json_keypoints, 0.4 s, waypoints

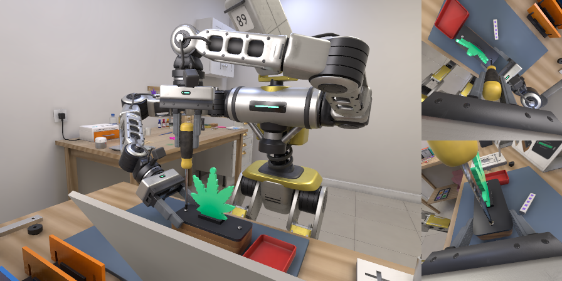R 427 -50 44, -4 87 -50, 100 5 0, 76. L 426 -59 212, 1 0 -100, 48 -87 1, 29. Base. Camera 839 275 314, -82 -54 -18, -55 83 3
{"right": {"points": [431.8, -154.2, 103.8, 379.0, -52.7, 43.8, 474.7, -48.0, 44.2]}, "left": {"points": [425.1, -59.1, 332.0, 438.3, -80.7, 212.1, 414.6, -37.9, 211.8]}, "base": [0.0, 0.0, 0.000]}

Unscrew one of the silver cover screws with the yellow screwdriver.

{"right": {"points": [432.2, -154.4, 103.5, 384.1, -52.6, 43.8, 469.7, -48.1, 44.1]}, "left": {"points": [426.8, -60.4, 329.0, 447.2, -61.3, 209.1, 408.2, -57.7, 208.9]}}
